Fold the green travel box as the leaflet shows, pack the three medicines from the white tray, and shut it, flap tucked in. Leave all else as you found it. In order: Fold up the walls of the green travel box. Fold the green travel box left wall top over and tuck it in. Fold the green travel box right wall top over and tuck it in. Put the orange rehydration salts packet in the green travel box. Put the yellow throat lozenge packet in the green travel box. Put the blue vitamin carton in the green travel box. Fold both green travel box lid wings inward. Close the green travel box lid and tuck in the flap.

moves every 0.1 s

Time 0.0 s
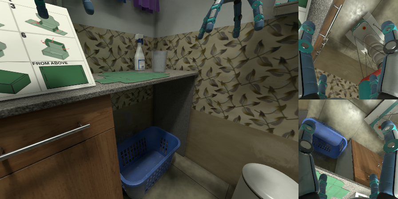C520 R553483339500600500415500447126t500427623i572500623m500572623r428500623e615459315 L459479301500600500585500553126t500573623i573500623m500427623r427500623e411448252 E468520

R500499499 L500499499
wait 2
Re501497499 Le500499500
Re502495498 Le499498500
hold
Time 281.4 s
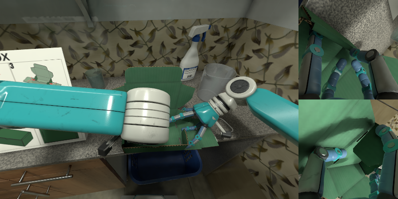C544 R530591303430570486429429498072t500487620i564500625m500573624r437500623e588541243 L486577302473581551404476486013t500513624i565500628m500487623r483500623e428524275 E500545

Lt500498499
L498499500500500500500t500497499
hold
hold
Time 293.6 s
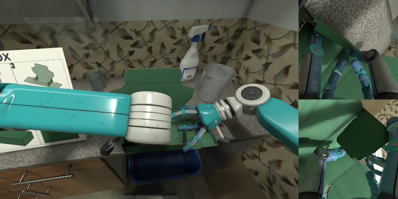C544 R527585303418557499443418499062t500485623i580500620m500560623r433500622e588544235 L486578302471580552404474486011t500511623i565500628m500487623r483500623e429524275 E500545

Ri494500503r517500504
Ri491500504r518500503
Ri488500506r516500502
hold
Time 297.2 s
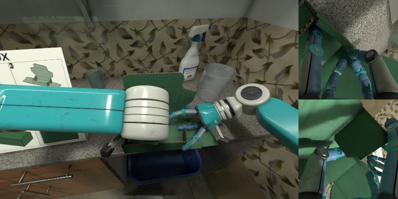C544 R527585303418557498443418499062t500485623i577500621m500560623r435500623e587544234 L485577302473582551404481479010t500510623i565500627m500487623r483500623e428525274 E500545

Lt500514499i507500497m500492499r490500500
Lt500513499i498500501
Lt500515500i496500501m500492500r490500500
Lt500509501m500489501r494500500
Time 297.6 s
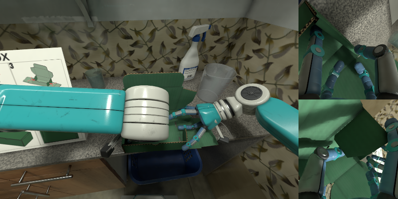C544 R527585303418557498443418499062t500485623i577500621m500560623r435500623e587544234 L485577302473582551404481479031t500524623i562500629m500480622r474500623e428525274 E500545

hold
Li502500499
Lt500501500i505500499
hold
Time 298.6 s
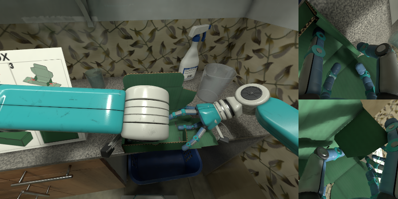C544 R527585303418557498443418499062t500485623i577500621m500560623r435500623e587544234 L486576302473582551404482478043t500528623i559500629m500472623r472500623e428525274 E500545

L509495498494493490500i499500500
L511494498492492487500i496500500
L510496498492491487500
L508499499492489488500i495500500
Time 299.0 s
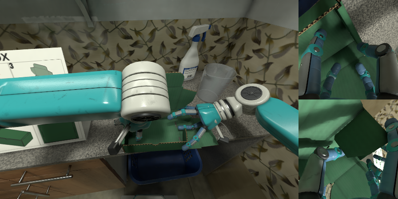C544 R527585303418557498443418499062t500485623i577500621m500560623r435500623e587544234 L490575301482591538405495468043t500528623i554500630m500472623r472500623e427526273 E500545

L507502499492488489500i494500500
L506504500493488490500i493500500
L505505500493488490500i493500500
L505505500493488490500i493500499
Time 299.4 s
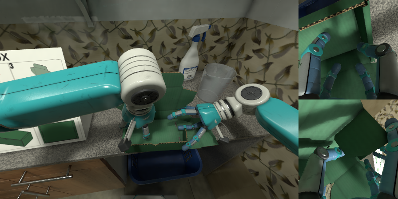C544 R527585303418557498443418499062t500485623i577500621m500560623r435500623e587544234 L493577301490596526412504453043t500528623i548500630m500472623r472500623e427529269 E500545

L505506501493487491500i494500499
L505508501493488491500i494500499
L504512501493488491500i494500498
L502517502494489493500i494500498
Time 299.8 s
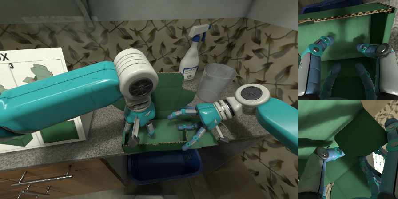C544 R527585303418557498443418499062t500485623i577500621m500560623r435500623e587544234 L495582301501599513425509434043t500528623i540500628m500472623r472500623e428532265 E500545

L501520502495491494500i494500498
L500518501496494496500i494500498
L499515500498497498500i494500497
L500513500i495500497
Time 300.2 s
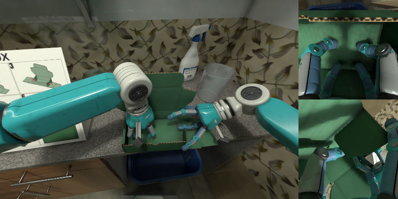C544 R527585303418557498443418499062t500485623i577500621m500560623r435500623e587544234 L496589302506600507432509427043t500528623i534500626m500472623r472500623e429534262 E500545

L500511500i495500497
L500507499
Rr501500500
Rr502500500
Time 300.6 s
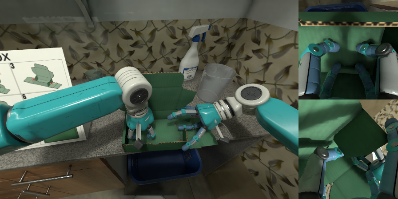C544 R527586303418557499443418499062t500485623i577500621m500560623r435500623e588544234 L496592302506600506432509427042t500527622i528500623m500472623r472500623e430534263 E500545

Rr503500500 Lt500503503
R501498500
R508496501501499499500r503500500e501500500 Lt500504504
R515494502501499497500
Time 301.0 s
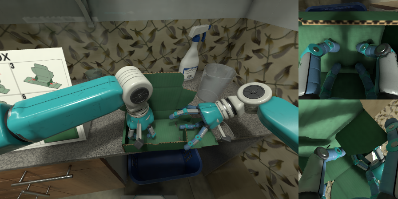C544 R528585303418558498442418498062t500485623i577500621m500560623r436500623e588544234 L496592302506600506432508427042t500527623i528500623m500472623r472500623e430534263 E500545

R518492502500499496500
R519491501499500495500r501500500 L499507499t500505502
R519489499497503492500r499500500 L493508496t500505501
R517489496495506490500r498500500 L486508492501499499500t500505500
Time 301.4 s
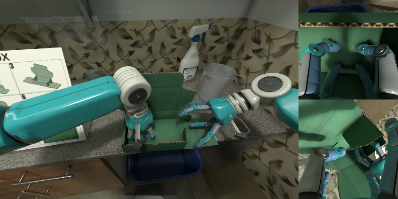C544 R537581303425566498434425502062t500485623i577500621m500560623r437500623e593542233 L495592301506600506432509427039t500524623i528500623m500472623r472500623e429534262 E500545

R510490494495509489500 L481507490t500507499
R502491493495510488500 L479505490t500513501
R496492494495511488500 L479504489t500518502
R494493495495512489500 L480504489t500519503i501500501r499500501
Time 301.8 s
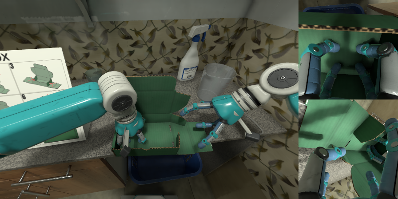C544 R539578301437577503424437517062t500485623i577500621m500560623r436500623e595542230 L488592298507600507433510426041t500527621i528500623m500472623r473500623e422536258 E500545

R493494494496513489500 L481504489t500519505r498500501
R494494494496512489500 L480504489t500515506r497500502
R496495497497507493500 L480505489t500508506
L480506489t500504506i499500500
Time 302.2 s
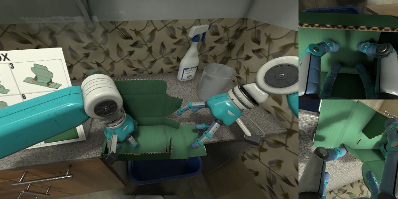C544 R537576299450586508420450533061t500485623i577500621m500560623r436500623e592543230 L481591294507600507433510426043t500529624i529500624m500472623r471500625e415537255 E500545

R499499500 L485507492t500503505r500500499
Lt500503503r501500498
Lt500506501r499500497
Lt500509498r498500497
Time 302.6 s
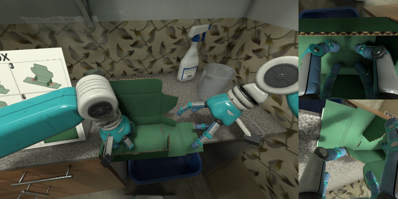C544 R537576299449586508420450533061t500485623i577500621m500560623r436500623e592543230 L479591293506600507433509426039t500524625i528500624m500472623r474500622e412537254 E500545

L495508498501499499500t500511496r496500498
hold
R499498499 Lt500502501r500500503
R499498498 Lt500499504i501500500r502500503
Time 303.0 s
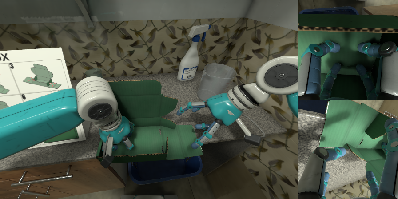C544 R537576299449586508420450533061t500485623i577500621m500560623r436500623e592543230 L479592293506600507433509426044t500529621i527500623m500472623r470500622e412537253 E500545

Lt500497505i502500500r501500503
R500499500 Lt500496505r501500500
Lt500500505
Lt500503504
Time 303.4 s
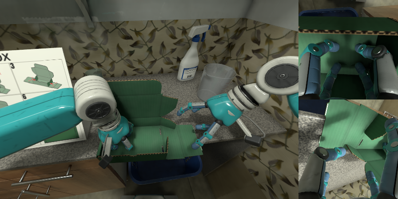C544 R537576299449586508420450532061t500485623i577500621m500560623r436500623e592543230 L478591292506600506433508426039t500525625i529500623m500472623r473500623e412537254 E500545

R500499501t500505501i494500502m500484501r515500502 Lt500506502i499500500r498500499
Rt500505500i483500505m500481501r519500502 Lt500509499r496500500
Ri481500506m500488503r515500503 Lt500510496r495500500
Ri481500505m500491503r512500503 Lt500510495r495500501
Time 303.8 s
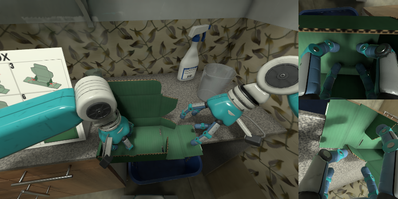C544 R537576298449586508420450533042t500489623i562500626m500545625r452500625e592543229 L479592292506600507433509426043t500528622i528500623m500472623r470500623e412537253 E500545

Ri481500503m500491502r511500502 Lt500510495
Ri481500502m500488501r513500501 Lt500500502r502500500
Ri481500500m500487500r514500500 Lt500494506i501500501r505500501
Ri481500499m500487499r514500499 Lt500493506i502500502r507500501
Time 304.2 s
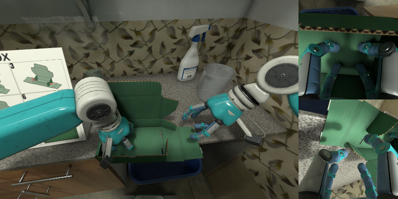C544 R537576299449586508420450532030t500490623i541500628m500533627r465500627e592543230 L478592292506600507433509426044t500529623i528500623m500472623r472500623e412537253 E500545

Ri483500498m500487499r513500499 Li501500501r508500501
Ri485500499m500487499r513500499
Ri487500498m500488498r512500498 Li499500499r499500500
Ri487500498m500487497r513500497 Lr496500499
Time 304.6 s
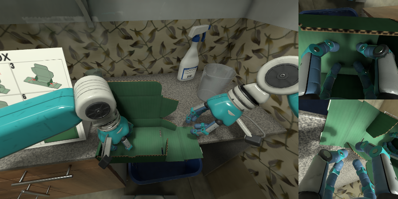C544 R537576299449586508420450532016t500490623i524500626m500519625r480500626e592543230 L478591292505600506433508426042t500527625i528500624m500472623r477500624e412537254 E500545

Ri487500497m500489497r512500497 Lr495500499
Ri488500497
Rm500496499 Lr497500500
R500500502i495500499 Lr494500501
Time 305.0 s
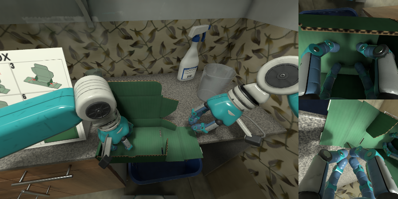C544 R537576299449586508420450532007t500490623i512500623m500510623r489500623e592543230 L478591292505600506433508426042t500527625i528500623m500472623r474500623e412537254 E500545

Lr493500501
Lr491500501
Lr491500500
hold
R500500503500501501500
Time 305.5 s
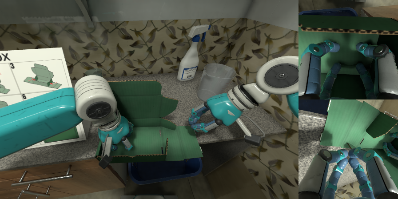C544 R537576299449586508420450532007t500490623i510500623m500510623r490500623e592543230 L478591292505600506433508426042t500527625i528500623m500472623r469500623e412537254 E500545

R500506512497506504500 Lr504500500
R500512521493510508500 Lr507500499
R500514525492512510500 Lr510500499
R499515525492513510500e485501512 Lr507500499
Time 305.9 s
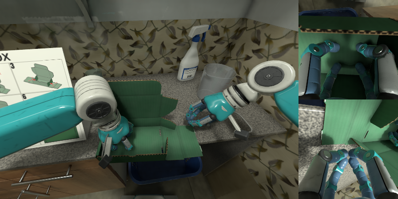C544 R537580306442581508430445546007t500490623i510500623m500510623r490500623e589543233 L478591292505600506433508426041t500527625i528500623m500472623r474500623e412537254 E500545

R498514524493512509500e484501512 Lr500500501
R494512522494510508500 Lr496500501
R487509515497506507500
R481506509500503506500 Lr497500500
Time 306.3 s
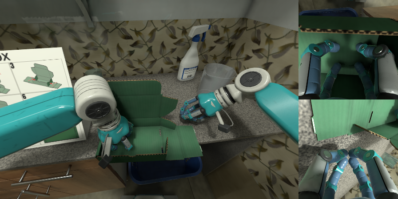C544 R533586315433574510445442560007t500490623i510500623m500510623r490500623e583543239 L478591292505600506433508426041t500527625i528500623m500472623r474500623e412537254 E500545

R481503501501501504500
R485502494502500502500
R491501486504500500500
R496500481504500499500
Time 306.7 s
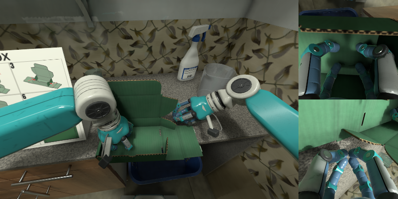C544 R527587312430571513448438558007t500490623i510500623m500510623r490500623e579545235 L478591292506600506433508426041t500526625i528500623m500472623r472500623e412537254 E500545

R497499479504500497500
R495499480503501496500
R491498481502502494500
R487497483501502492500i501500500
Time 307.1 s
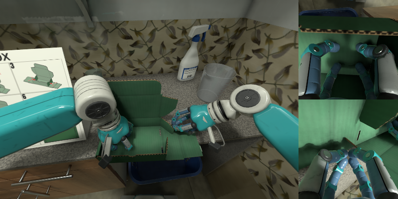C544 R524587304435574518445438556007t500490623i509500623m500510623r490500623e579547225 L478591292505600506433508426041t500526625i528500623m500472623r472500623e412537254 E500545

R484497488501502490500i502500501
R482497493501503488500i503500501
R479496496501504487500i504500502
R477496499502504486500i504500502e476500502
